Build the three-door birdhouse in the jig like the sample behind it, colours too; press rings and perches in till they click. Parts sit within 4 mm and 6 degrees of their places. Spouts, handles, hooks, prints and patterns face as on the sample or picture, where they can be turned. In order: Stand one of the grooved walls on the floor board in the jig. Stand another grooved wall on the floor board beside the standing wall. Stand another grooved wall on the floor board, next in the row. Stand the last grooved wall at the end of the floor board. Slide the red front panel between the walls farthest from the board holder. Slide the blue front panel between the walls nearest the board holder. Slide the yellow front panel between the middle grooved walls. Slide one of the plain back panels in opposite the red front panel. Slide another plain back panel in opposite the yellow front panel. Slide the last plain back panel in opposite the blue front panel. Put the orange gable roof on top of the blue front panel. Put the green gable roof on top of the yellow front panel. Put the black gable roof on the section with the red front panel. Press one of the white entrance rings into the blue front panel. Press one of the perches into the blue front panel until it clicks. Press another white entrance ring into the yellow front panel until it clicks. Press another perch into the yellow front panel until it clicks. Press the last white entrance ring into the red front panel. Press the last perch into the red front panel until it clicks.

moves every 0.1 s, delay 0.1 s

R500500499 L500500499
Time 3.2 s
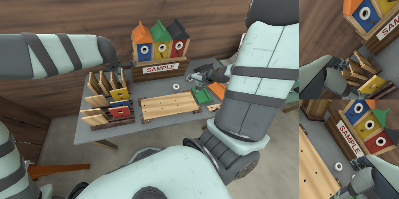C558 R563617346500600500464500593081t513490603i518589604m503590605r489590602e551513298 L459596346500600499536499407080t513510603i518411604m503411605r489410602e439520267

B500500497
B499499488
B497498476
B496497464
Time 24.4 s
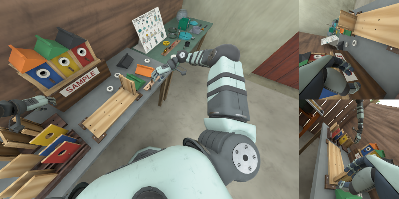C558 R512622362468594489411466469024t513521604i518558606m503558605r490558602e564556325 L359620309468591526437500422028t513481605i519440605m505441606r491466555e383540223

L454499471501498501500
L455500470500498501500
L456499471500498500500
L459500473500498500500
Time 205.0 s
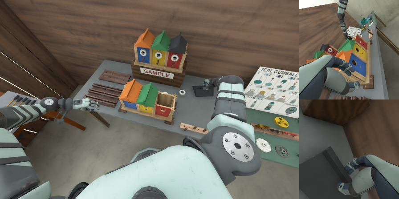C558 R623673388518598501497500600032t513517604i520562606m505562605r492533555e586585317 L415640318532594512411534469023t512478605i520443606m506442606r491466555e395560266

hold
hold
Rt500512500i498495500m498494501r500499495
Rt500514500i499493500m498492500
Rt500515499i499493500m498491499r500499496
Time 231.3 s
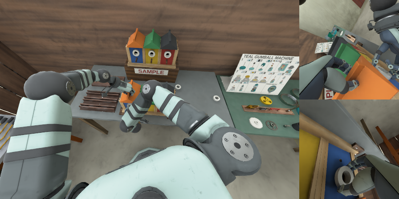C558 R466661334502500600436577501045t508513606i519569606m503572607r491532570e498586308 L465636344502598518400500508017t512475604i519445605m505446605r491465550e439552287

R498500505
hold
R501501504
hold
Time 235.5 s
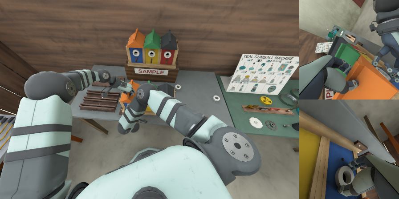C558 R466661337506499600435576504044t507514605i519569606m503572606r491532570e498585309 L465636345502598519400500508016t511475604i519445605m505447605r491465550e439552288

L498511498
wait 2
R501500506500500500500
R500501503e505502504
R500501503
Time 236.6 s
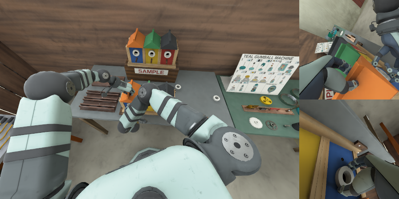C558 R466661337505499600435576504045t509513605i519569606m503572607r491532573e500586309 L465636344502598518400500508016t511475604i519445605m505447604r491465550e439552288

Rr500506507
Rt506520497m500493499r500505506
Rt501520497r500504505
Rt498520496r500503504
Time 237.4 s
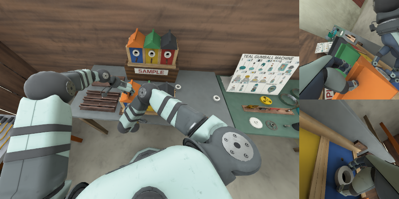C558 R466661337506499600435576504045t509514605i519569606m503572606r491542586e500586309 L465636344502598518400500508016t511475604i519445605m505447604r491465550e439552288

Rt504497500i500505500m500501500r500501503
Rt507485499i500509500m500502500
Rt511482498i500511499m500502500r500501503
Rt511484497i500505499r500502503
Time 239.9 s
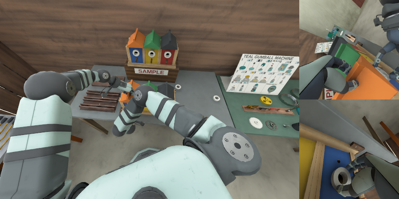C558 R465661333514505599436576505036t512517605i518565606m503566606r489554602e495585305 L465636344502598518400500508016t511475604i519445605m505447604r491465550e439552287

Ri500496499
Rm500491499
hold
hold
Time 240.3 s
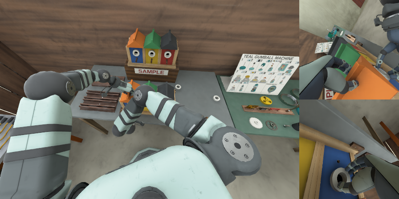C558 R465661333514505599435576505030t512520605i518561605m503563606r489554602e496585305 L465636344502598518400500509016t511475604i519445605m505447604r491465550e439552287

hold
Rm501493498
R502500501
hold
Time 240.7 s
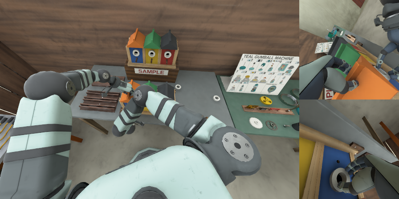C558 R465661333514506599435576505030t512520605i518561605m503563606r489554602e496585305 L465636344502598518400500509016t511475604i519445605m505447604r491465550e439552287

hold
R502500505501500500500
R503500509502499500500
R504500511502498500500
R505499512502499499500
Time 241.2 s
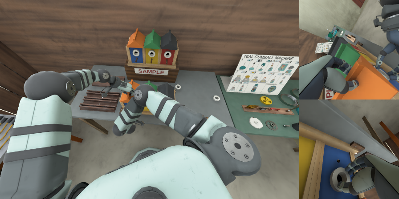C558 R465661334513505599435576505030t512519605i518561605m503562606r489554602e496584306 L465636344502598518400500508016t511475604i519445605m505447604r491465550e439552288

R505499513t501501499
Rt501502499
R504499512
Rt501503500
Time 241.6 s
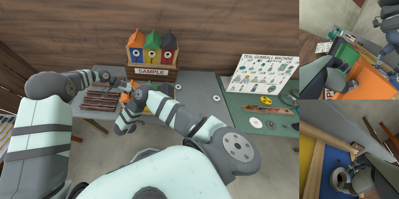C558 R465661335512504599436576504030t513519604i518561605m503563606r489554602e496584306 L465636345502598519400501508016t511474604i519444605m505447604r491465550e439552288

Rt501503501
R505498516
R505497519e511496511
Rt499500500
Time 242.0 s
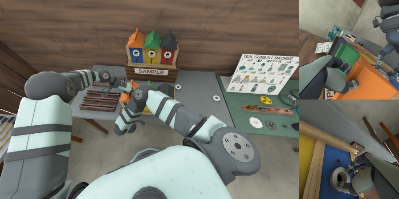C558 R465661335512504599436576504029t513520604i518561605m503564606r489554602e497584307 L465636345502598519400500508016t511474604i519444605m505447604r491465550e439552288

R505498519
hold
R505498519502500500500t498500500
hold
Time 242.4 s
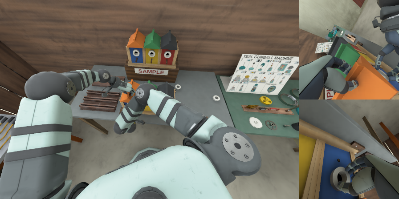C558 R465661335512504599435576504030t513520604i518561605m503564606r489554602e497585308 L465636345502598519400500508016t510474604i519444605m505447604r491465550e439552289

hold
R504499511m500494499
R503500505t499500500m500498500
R502501499t500499500m500499500e494499495
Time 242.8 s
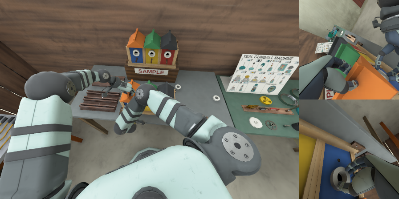C558 R465661335512503599436576505030t513520604i518561605m503564606r489554602e497586307 L465636344502598518400500508016t511474604i519444605m505447604r491465550e439552288

R501501494i500501500m500501500e490498490
R500502494t500498500i500502500e492498493
Rt500497500i500503500m500502500r500494497e496499497
Rt500493501i501506500m501505500r502481479
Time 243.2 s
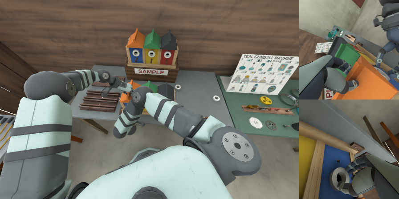C558 R465661333512503599436576506033t513518604i518563605m503565606r489552601e494585304 L465636344502598518400500509016t511474604i520444605m506447604r491465550e439552288

R500501500t500492501m502504500r502479468
Ri502504500r502488467
Rr500498479
Rr500501487 Lr500500499
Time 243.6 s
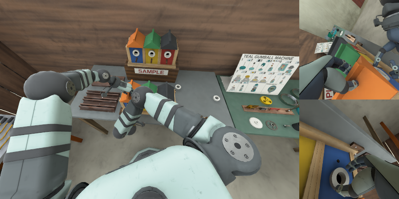C558 R465661332512503599436576506045t513511605i520568605m505569606r491533564e494585303 L465636344502598518400500509016t511474604i520444605m506447604r491465550e439552287

R500502499 L499505499t502496499i500503499m500501500r500500501
R500502498500499500500r500500495 L499497499t502500500i500501500m500498501r500501503
L499494499t502504500i500499500m500496501r500501505
Rm500500499 Lt501505500i500498500r500501505
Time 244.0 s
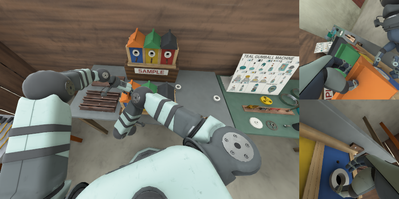C558 R465661331511503599436576505046t513510605i520568605m505569606r491533556e494585302 L465634343501599517400500508017t512475604i520445605m506445605r492466552e439550286

Lm500497500
hold
hold
hold
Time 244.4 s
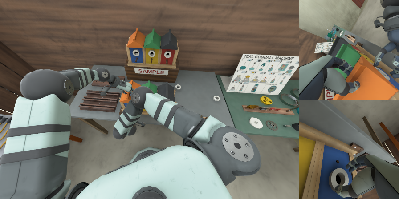C558 R465661331511503599436576505046t513510605i520568605m505569605r491533556e494585302 L465634343501598517400499508023t513479604i520443605m506442605r492466555e439550286

hold
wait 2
R501501497497498500500t500502500i500497500m500498500
R502500495495495500500t500505500i500495500m500495500
R502499493492492501500i500495500e515484518
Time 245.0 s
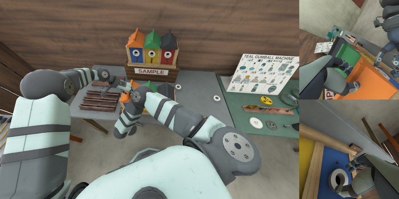C558 R465661331508506600436576500042t513512605i520566605m505567605r491533556e495583304 L465634343501598517400499508023t513479604i520443605m506442605r492466555e439550286

R502499492489490501500t500505500i500496500m500496500e521477522
R502499490487488501500i500498500m500499500e518466520
R503499489487487502500t501512498i499494499m500495499r500501498e517461514
R511500490485489502500t500501500i500499500m500498500r500501500e519460513
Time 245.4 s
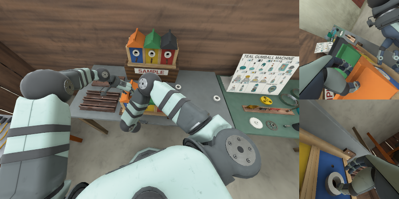C558 R465661327491523597436573477031t513519604i520561605m505563605r491534555e502571312 L465634343501599517400499508023t513479604i520443605m506442605r492466555e439550286

R521502491483493503500t500508498i500496499m500496499r500500499e523465513
R532504492482497503500t499496501i500502501m500501501r500500501e527470513
R539505493481501503500e534478516
R542506493480503504500
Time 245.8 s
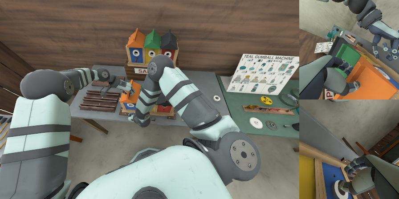C558 R477663324484546588435562456029t513520604i520561605m505561605r491534555e514558318 L465634343501598517400499508023t513479604i520443605m506442605r492466555e439550286

R543506494480503504500
R543506494481502504500
R542505493481502504500
R543505492481503504500
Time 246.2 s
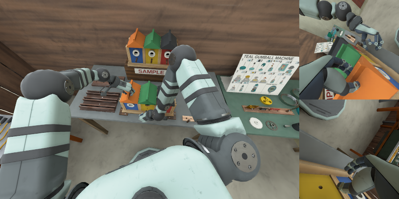C558 R495666321485568572431545443031t512518605i520561606m505562605r491534556e534556325 L465634343501598517400499508023t513479604i520443605m506442605r492466555e439550286

R545503492481504504500
R548501489481504503500e555498500
R549499488482505502500
R551498486482505501500
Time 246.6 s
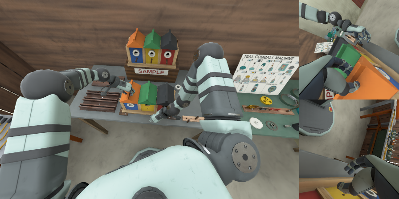C558 R515667316485584552425525438031t512518605i520561606m505562605r491534556e557555325 L465634343501599517400499508023t513479604i520443605m506442605r492466555e439550286

R552498487482505500500
R553498490483505499500
R553499494484503498500
R554500498485501497500
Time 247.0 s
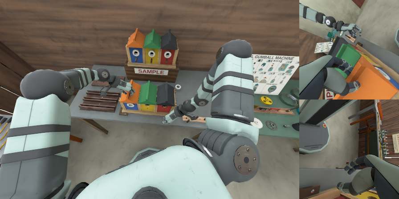C558 R538666312488594531422510439031t512518605i520561606m505562605r491534556e571551321 L465634343501598517400499508023t513479604i520443605m506442605r492466555e439550286

R554501502486500496500
R554502506486500494500
R553503508487499494500
R549503508489498495500
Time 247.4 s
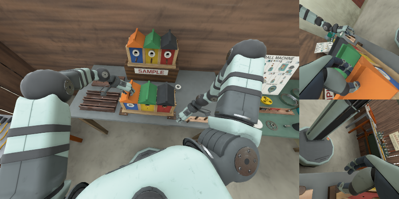C558 R561667313495599511422503437031t512518605i520561606m505562605r491534556e576551319 L465634343501598517400499508023t513479604i520443605m506442605r492466555e439550286

R542504506490498495500
R528508503493499496500
R514512501
R504509500
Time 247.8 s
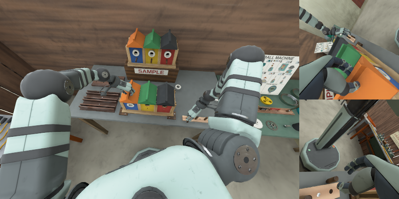C558 R574670315500600501423500436031t512518605i520561606m505562605r491534556e579556319 L465634343501599517400499508023t513479604i520443605m506442605r492466555e439550286

hold
R499501499500500500500
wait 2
R499500499
hold
R501504499t500505500i500495500m500496500
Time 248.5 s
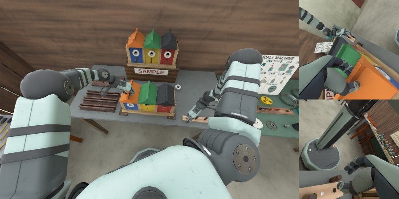C558 R574670315499600501423500436031t512518605i520561606m505562605r491534556e579557319 L465634343501599517400499508023t513479604i520443605m506442605r492466555e439550286

R503511498501499499500t500507500i500494500m500495500
R503516498502499499500i500493500m500495500
R501516498t500502500i500498500m500499500
R500512498t501506498i500496499m500497499r500500499
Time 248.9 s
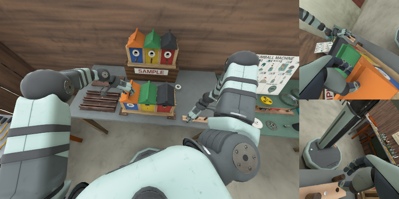C558 R575675315500600502424502435020t512524605i520555606m505557605r491534556e580561320 L465634343501599517400499508023t513479604i520443605m506442605r492466555e439550286

Rt500501500i500499500m500497500r501500500
hold
hold
Rt500499500
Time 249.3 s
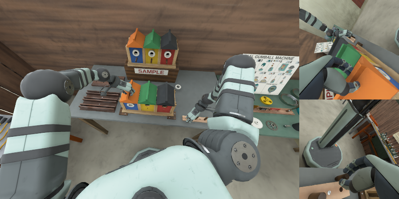C558 R575677315500600502424502435016t513525605i520554606m505554605r492534555e580563320 L465634343501599517400499508023t513479604i520443605m506442605r492466555e439550286

hold
Rr499500500
R499500499
hold
hold
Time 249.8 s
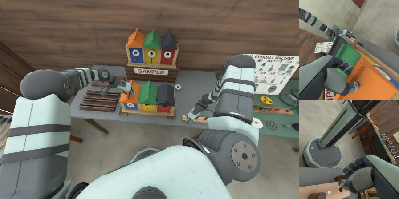C558 R575677315500600502424502435017t513525605i520554606m505554605r491534555e580563320 L465634343501599517400499508023t513479604i520443605m506442605r492466555e439550286

hold
Rt501508499
Rt501509499
Rt501509499
Rt501509498
